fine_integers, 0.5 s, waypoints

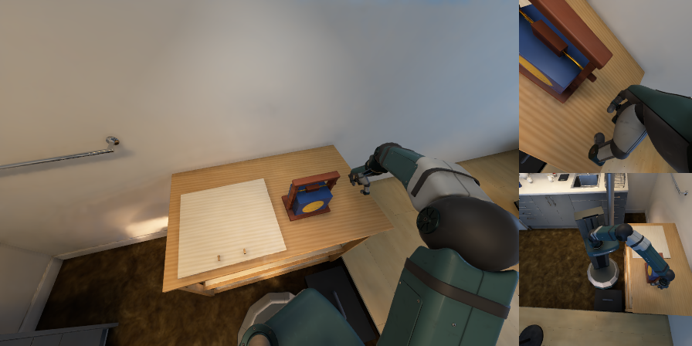R 552 352 183, -5 -44 -90, 40 82 -42, 29, tips 16 16 107, 16 77 108, 6 44 74. Base. Head 58 52. Camera -21 236 815, 33 52 -79, 85 -53 0
55198,35211,18304,6317,29564,-6988,2921,1617,1589,10692,1644,7670,10789,649,4351,7398,0,0,0,10122,9089

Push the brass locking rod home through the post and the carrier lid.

55511,32684,19607,6880,29423,-6784,2918,1593,1626,10682,1648,7678,10783,649,4352,7410,0,0,1,10094,9088
